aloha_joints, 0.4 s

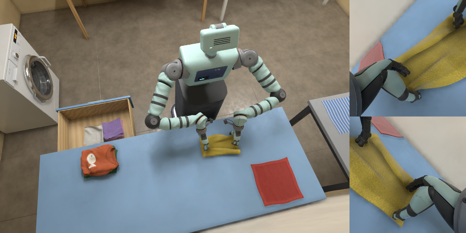R joints 64 48 -81 123 51 -95 127, 432 -92 818, 1 7 -100, 100 -1 1, 64, tips 13 1 105, 18 77 105, 3 79 105. L joints 57 46 -66 116 65 -97 112, 441 95 820, -17 -7 -98, -99 0 17, 52, tips 13 -7 104, 17 -71 105, 4 -74 105. Torso joints 237. Base. Camera 808 -386 2147, -42 10 -90, 22 98 0
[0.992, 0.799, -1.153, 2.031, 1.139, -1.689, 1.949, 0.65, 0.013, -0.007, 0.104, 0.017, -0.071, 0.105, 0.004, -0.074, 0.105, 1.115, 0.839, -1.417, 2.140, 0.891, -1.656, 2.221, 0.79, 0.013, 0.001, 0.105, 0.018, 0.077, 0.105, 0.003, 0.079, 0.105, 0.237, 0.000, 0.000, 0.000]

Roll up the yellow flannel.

[0.994, 0.796, -1.153, 2.015, 1.166, -1.684, 1.936, 0.62, 0.013, -0.008, 0.104, 0.018, -0.069, 0.105, 0.004, -0.071, 0.106, 1.106, 0.838, -1.422, 2.133, 0.888, -1.644, 2.216, 0.46, 0.014, 0.021, 0.104, 0.018, 0.063, 0.105, 0.003, 0.071, 0.105, 0.236, 0.000, 0.000, 0.000]
